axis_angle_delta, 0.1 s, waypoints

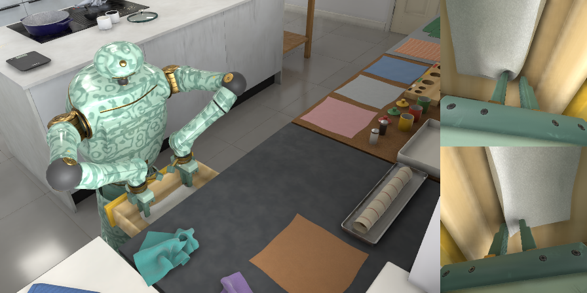R 366 -148 692, 0 0 -100, 100 1 0, 22. L 366 68 692, 0 0 -100, -100 -1 0, 22. Base. Camera 1319 -639 1734, -58 55 -60, 72 69 -6

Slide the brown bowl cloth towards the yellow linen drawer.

right position: -0.7 0.0 0.9; rotation: -0.16 0.36 -0.92 0.5
left position: -0.8 0.0 0.8; rotation: -0.27 -0.28 -0.92 0.4
base: -0.1 0.0 0.0
